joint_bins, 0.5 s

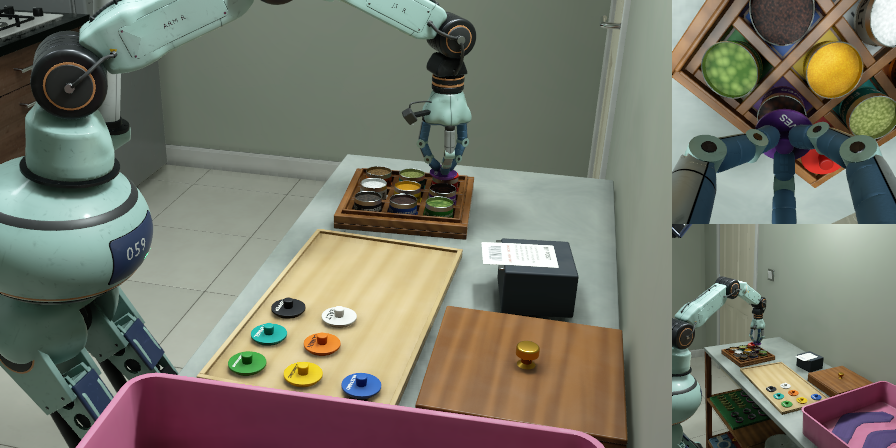R joints -30 52 59 -5 62 -77, 550 330 895, 1 0 -100, -33 94 0, 10, tips 0 -13 146, 12 6 145, -12 7 146. Torso joints 271. Base. Camera 765 -1198 1484, -25 87 -42, 96 27 0

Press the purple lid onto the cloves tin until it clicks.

129 133 129 128 122 127 0 128 128 128 128 128 128 128 128 128 128 128 128 128
